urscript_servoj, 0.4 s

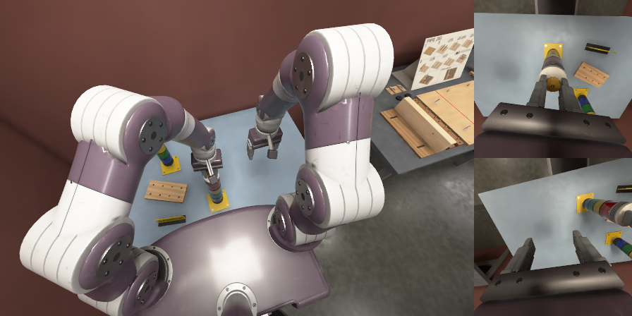R joints 5 0 31 121 0 28 -5, 330 -215 392, 0 0 -100, 0 100 0, 76. L joints -38 16 34 103 0 27 29, 333 -23 336, 0 0 -100, 16 99 0, 27. Torso joints 877. Base. Camera 6 -21 995, 47 -15 -87, -30 -95 0
servoj([0.0931, -0.0032, 0.5331, 2.1183, -0.0045, 0.4877, -0.0859]) # right
rq_move(50) # right
servoj([-0.6617, 0.2874, 0.5961, 1.7902, -0.0001, 0.4651, 0.5039]) # left
rq_move(183) # left
set_torso([0.877])
set_base([0.000, 0.000, 0.0000])

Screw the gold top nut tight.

servoj([0.0936, -0.0046, 0.5334, 2.1198, -0.0042, 0.4869, -0.0867]) # right
servoj([-0.6626, 0.2862, 0.5967, 1.7910, 0.0012, 0.4670, -0.3977]) # left
rq_move(255) # left
set_base([0.000, 0.000, 0.0001])
